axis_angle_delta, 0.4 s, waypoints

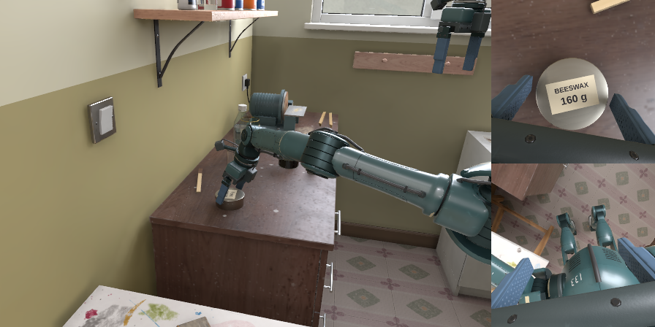R 287 33 451, 0 0 -100, 0 -100 0, 110. L 690 373 40, 34 17 -93, 46 -89 0, 101. Camera -192 896 560, 77 -50 -38, -54 -84 3

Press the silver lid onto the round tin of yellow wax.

right position: 0.0 0.0 0.0
left position: 0.4 0.2 1.2
